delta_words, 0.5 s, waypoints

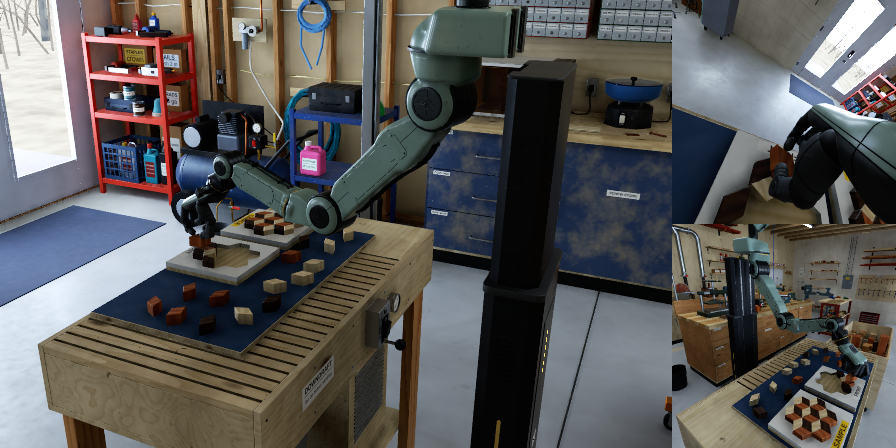R -387 735 1823, -1 100 -3, -77 1 64, 13, tips 23 33 129, 23 77 131, 8 54 76, -13 51 67. Base. Camera 827, 0 36 93, 100 0 0

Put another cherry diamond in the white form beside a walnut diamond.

R right 42 down 4 away 62 cw 15 tipright 1 close 13t500506497i501492497m500499501r500500500 B500500500
